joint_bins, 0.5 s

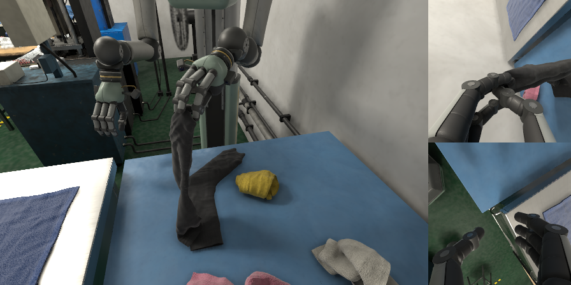R joints 1 2 -14 110 -9 -88 15, 525 -126 981, 37 6 -93, 92 14 37, 50, tips 0 -35 145, 23 32 146, 0 33 147, -23 33 146. L joints -8 -7 5 124 -18 -46 3, 607 185 1149, 93 -15 -35, -35 2 -94, 0, tips 0 -2 140, 23 8 141, 0 -16 149, -23 11 141. Torso joints 936. Base. Camera 959 381 1378, -73 -28 -62, -34 94 -2

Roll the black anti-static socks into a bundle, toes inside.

128 128 128 128 128 128 128 101 128 128 128 128 128 128 128 128 128 128 128 128 145 132 133 128 117 112 141 1 128 128 128 128 128 128 128 128 128 128 128 128 128 128 128 128
